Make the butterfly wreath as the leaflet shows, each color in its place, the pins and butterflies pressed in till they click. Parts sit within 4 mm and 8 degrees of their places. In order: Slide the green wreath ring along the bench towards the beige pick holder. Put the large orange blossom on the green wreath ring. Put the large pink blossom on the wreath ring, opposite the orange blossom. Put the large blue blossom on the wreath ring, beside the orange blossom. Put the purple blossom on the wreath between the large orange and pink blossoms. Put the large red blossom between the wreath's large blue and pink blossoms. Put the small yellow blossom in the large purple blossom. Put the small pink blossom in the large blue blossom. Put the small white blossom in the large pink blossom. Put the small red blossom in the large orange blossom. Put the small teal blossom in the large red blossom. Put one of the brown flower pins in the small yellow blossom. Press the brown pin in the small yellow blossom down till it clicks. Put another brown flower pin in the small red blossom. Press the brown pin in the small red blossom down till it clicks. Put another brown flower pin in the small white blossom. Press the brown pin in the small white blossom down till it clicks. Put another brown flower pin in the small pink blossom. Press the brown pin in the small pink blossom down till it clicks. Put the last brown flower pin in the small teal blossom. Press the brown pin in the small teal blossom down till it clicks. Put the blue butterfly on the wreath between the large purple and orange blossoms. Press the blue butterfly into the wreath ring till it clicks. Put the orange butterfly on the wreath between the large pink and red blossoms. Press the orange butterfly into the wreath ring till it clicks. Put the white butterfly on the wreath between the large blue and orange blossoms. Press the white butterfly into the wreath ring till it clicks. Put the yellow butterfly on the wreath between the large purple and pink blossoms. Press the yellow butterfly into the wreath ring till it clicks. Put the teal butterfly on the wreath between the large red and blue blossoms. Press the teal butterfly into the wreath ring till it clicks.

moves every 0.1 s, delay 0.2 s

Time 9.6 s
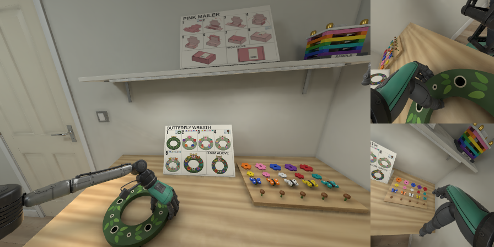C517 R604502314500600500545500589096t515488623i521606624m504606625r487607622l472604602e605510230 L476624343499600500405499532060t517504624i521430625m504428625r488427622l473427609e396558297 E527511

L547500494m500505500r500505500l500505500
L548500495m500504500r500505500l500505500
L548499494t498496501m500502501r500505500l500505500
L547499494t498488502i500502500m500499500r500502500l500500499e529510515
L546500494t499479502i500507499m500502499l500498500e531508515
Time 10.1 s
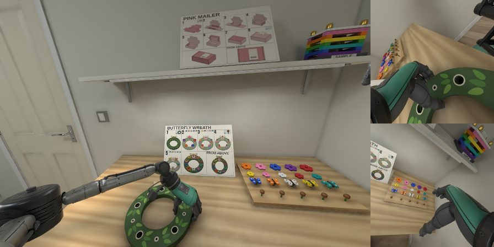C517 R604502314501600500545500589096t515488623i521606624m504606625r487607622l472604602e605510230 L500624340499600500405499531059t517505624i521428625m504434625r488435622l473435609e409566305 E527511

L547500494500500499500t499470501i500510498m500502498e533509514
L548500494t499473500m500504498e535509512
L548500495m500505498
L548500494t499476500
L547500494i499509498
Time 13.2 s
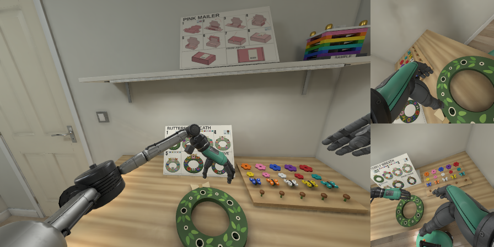C517 R583536311424563514550544574096t515488623i521606624m504606625r487607622l472604602e620539211 L523590360500600500405500532081t515503624i521407625m504407625r488407622l473409608e438557319 E527511

R487525498500506518500 L467487536
R486526497501506518500 L475489529
R485528496501506517500 L482493519501500501500
R485526496500505514500e500507481 L491496509
R487522497500504511500 L497498503
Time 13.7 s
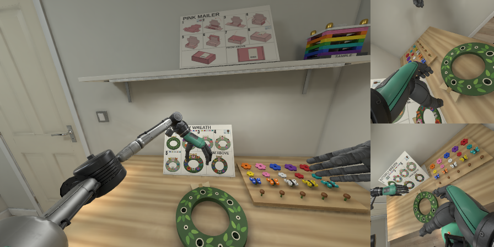C517 R575549310409534524541559570096t515488623i521606624m504606625r487607622l472604602e621548200 L507583377501600500405501532078t515500624i521407625m504407625r488407622l473409608e441551320 E527511

R493513498
R498505499
R500500500500500500500
hold
hold
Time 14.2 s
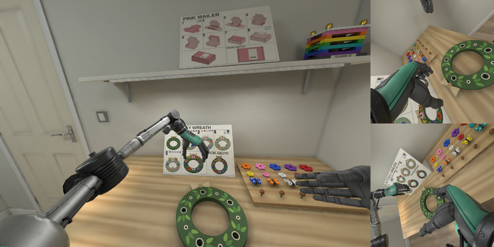C517 R571556309407522529536564568096t515488623i521606624m504606625r487607622l472604602e621549196 L505583379500600500405500532078t515500624i521407625m504407625r488407622l473409608e442550320 E527511

hold
B502498503
B506493510
B513487520
B521480531
B527474540
B531469547
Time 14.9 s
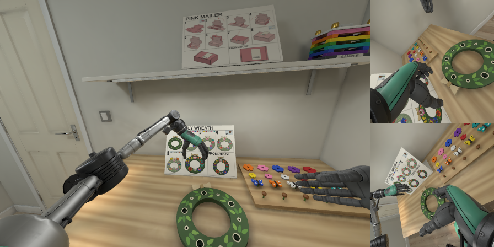C517 R571556310407522529536563568096t515488623i521606624m504606625r487607622l472604602e624549199 L505582379500600501405500532078t515500624i521407625m504407625r488407622l473409608e443551321 E527511

B535467551
B537466554
B537466555
B535466553
B533469549
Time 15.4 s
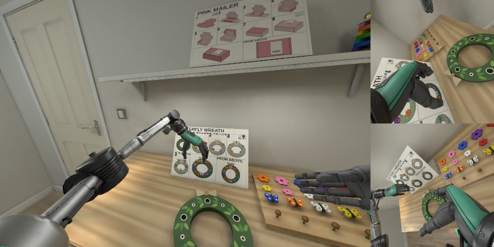C517 R571556309407522529536564568096t515488623i521606624m504606625r487607622l472604602e624549200 L505583379500600501405500532078t515500624i521407625m504407625r488407622l473409608e442551320 E527511

B529473543
B523478535
B516483525
B509490515
hold
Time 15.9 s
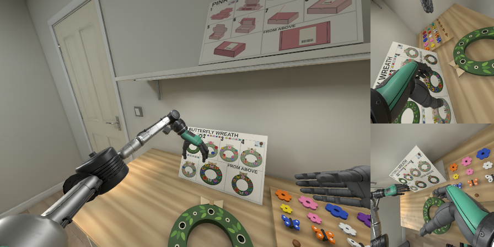C517 R571556309407522529536564568096t515488623i521606624m504606625r487607622l472604602e620549196 L505583379499600500405499532078t515500624i521407625m504407625r488407622l473409608e441550320 E527511

hold
hold
hold
hold
hold
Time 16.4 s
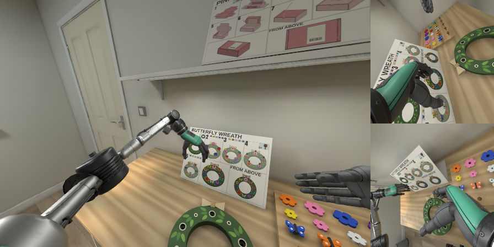C517 R571556309407522529536564568096t515488623i521606624m504606625r487607622l472604602e622549196 L505583379500600500405500532078t515500624i521407625m504407625r488407622l473409608e442551320 E527511

hold
hold
E499501
E486512
E460535
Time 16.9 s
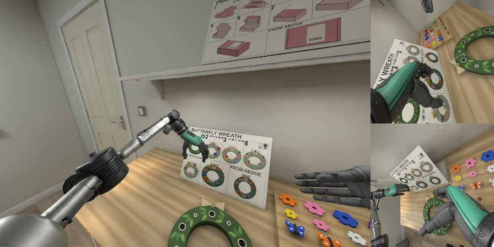C517 R571556309407522529536564568096t515488623i521606624m504606625r487607622l472604602e621549196 L505583379500600500405500532078t515500624i521407625m504407625r488407622l473409608e442551320 E527511

E431560
E416574
E422569
E448546
hold
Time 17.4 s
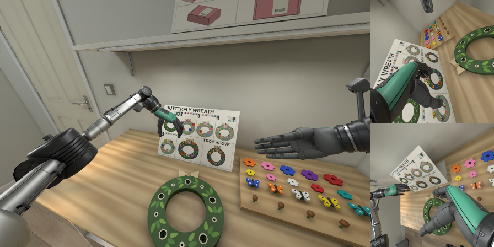C532 R545550327402522502516564575096t515488623i521606624m504606625r487607622l472604602e625543232 L463577376500600500400500504078t515500624i521407625m504407625r488407622l473409608e418545302 E511525

hold
hold
hold
hold
hold
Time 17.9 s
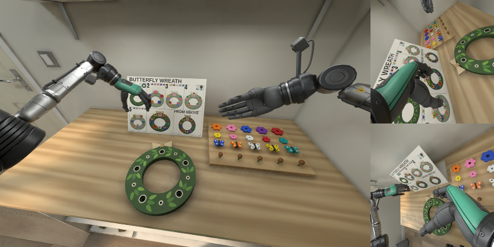C539 R531548333403522489506564577096t515488623i521606624m504606625r487607622l472604602e623540249 L444574370500600500400500491078t515500624i521407625m504407625r488407622l473409608e409542291 E503532

hold
R499498500499501502500
R496495499497502505500
R493491499493504510500
R490486499489506516500
R488481499485508521500e501498498
R488477501480510526500e501497498
R491473503475511531500e501499497
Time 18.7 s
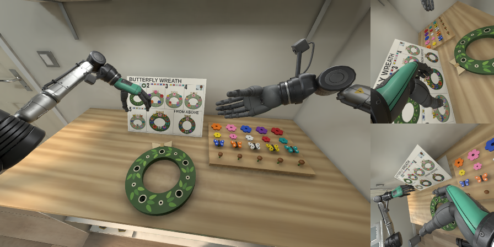C539 R528542333400502495498574568096t515488623i521606624m504606625r487607622l472604602e623541249 L444574370500600500400500491078t515500624i521407625m504407625r488407622l473409608e409542291 E503532

R494473506470513535500e501500497
R499475510465514538500e501499497
R505480514459515540500e501500497
R511486519455515543500e501500497
R516497521451516545500
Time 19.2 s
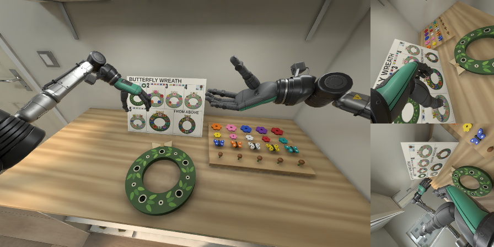C539 R525527337416453527462587531096t515488623i521606624m504606625r487607622l472604602e624540248 L444574370500600500400500491078t515500624i521407625m504407625r488407622l473409608e409542291 E503532

R520509521448516546500
R522522518446517546500
R521536514445518546500
R520545507445519545500
R516550499446519543500
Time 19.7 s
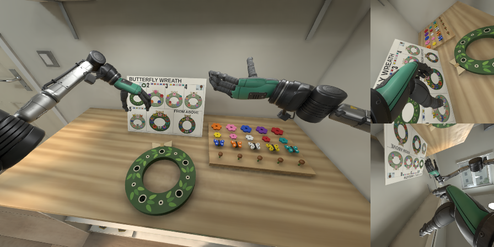C539 R537531351483473595404524490096t515488623i521606624m504606625r487607622l472604602e625540245 L444574370500600500400500491078t515500624i521407625m504407625r488407622l473409608e409542291 E503532

R510545492451519538500
R503537487456518533500
R497530483461516529500
R494526479464514525500
R493523477467513520500
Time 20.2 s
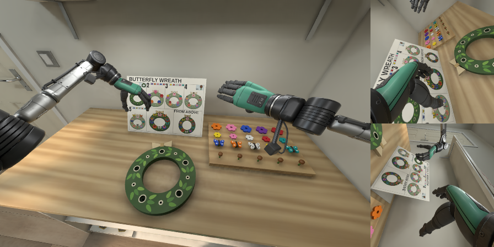C539 R544558348504560580415460534096t515488623i521606624m504606625r487607622l472604602e625540245 L444574370500600500400500491078t515500624i521407625m504407625r488407622l473409608e409542291 E503532

R492519476471511516500
R492515477475509514500
R493512479478508511500
R494509483483506507500
R495505487488504505500
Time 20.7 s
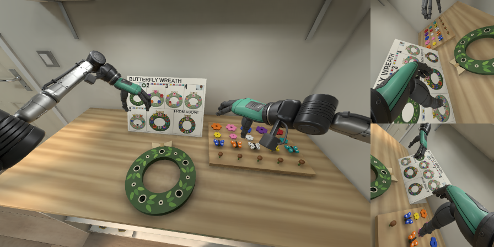C539 R540570334490593536440466572096t515488623i521606624m504606625r487607622l472604602e624540246 L444574370500600500400500491078t515500624i521407625m504407625r488407622l473409608e409542291 E503532

R497502492493502503500
hold
hold
R500500500
hold
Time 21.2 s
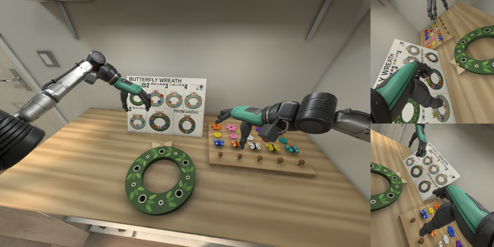C539 R538573329486597522446474580096t515488623i521606624m504606625r487607622l472604602e624540246 L444574370500600500400500491078t515500624i521407625m504407625r488407622l473409608e409542291 E503532

hold
Ri499500500m500495500r500499500
Ri497500500m500471496r500482501l500495503
Ri496500500m501446477r501452490l503467506
Ri495500500m502446460r502437461l507440489
Rm502467455r502455449l507442460
Rm501489470r502481459l502469454
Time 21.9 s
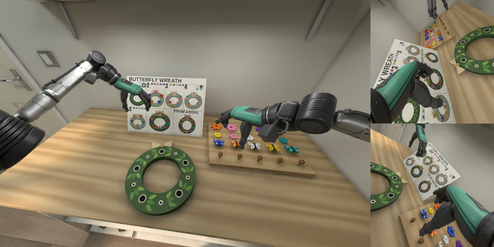C539 R538573329486597522446474580077t515488623i517605624m505555605r488559611l476571608e624540246 L444574370500600500400500491078t515500624i521407625m504407625r488407622l473409608e409542291 E503532

Rr501497482l501494468
Rr500499496l501500491
Rr500500495l501500496
R500501503t500504501i500490502
R501503512499499500500t500510502
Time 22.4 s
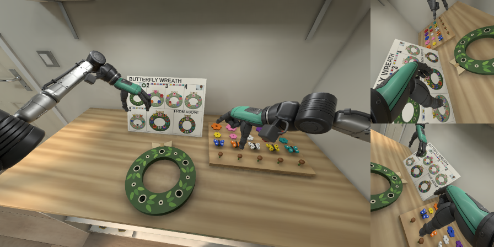C539 R538573329486597522446474580072t515488623i515605624m506544575r490540570l479538562e624540246 L444574370500600500400500491078t515500624i521407625m504407625r488407622l473409608e409542291 E503532

R502505524498498499500t500511501i500491501
R504508537497496498500t500506500i500495500
R505510546496493497500t500503500i500497500e483503534
R505511550495491496500t500502500i500497500
R505512551495491495500t500513501i500488501m500500498r500500498l500500498
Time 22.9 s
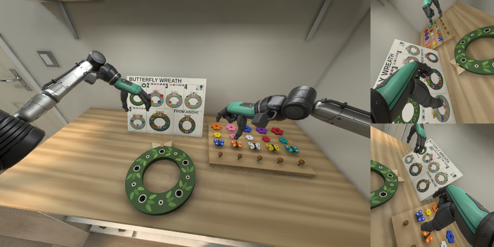C539 R539577344487598516440480578055t515498624i515593625m506544575r490540566l479539560e619542258 L444574370499600500400500491078t515500624i521407625m504407625r488407622l473409608e409542291 E503532

R505513550495490495500t500501500i500499500m500500499r500500499l500500499
R505515550495490495500t500500499i500502500r500500501l500500501
R504518548496491495500m500500501r500500501l500500501
R503524544496492495500t500498500
R503530539497493495500
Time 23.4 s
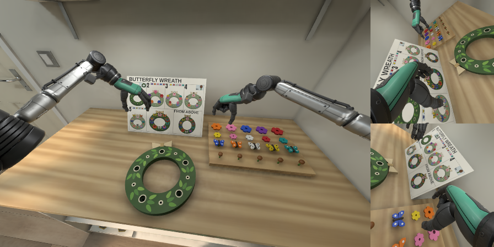C539 R542585371495600504426494567050t515502624i515591626m506544574r490540566l479539560e600545279 L444574370499600500400499491078t515500624i521407625m504407625r488407622l473409608e409542291 E503532

R502533529498494496500
R502529515
R502521505
R502510501
hold
